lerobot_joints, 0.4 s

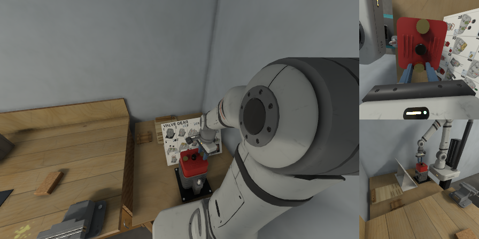R joints 13 -4 142 1 42 -116, 337 -63 243, 0 1 -100, 98 21 1, 34. Torso joints 523. Base. Camera 6 132 785, 75 -16 -64, -21 -98 0
{"j1.pos": 13.2, "j2.pos": -4.3, "j3.pos": 142.1, "j4.pos": 0.6, "j5.pos": 42.1, "j6.pos": -115.9, "grip.pos": 31, "t1.pos": 523.1, "forward.pos": 0.0, "left.pos": 0.0, "turn_left.pos": 0.0}

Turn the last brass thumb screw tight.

{"j1.pos": 13.2, "j2.pos": -4.2, "j3.pos": 141.9, "j4.pos": 0.6, "j5.pos": 42.4, "j6.pos": -138.8, "grip.pos": 31, "t1.pos": 523.1, "forward.pos": 0.1, "left.pos": 0.0, "turn_left.pos": 0.0}
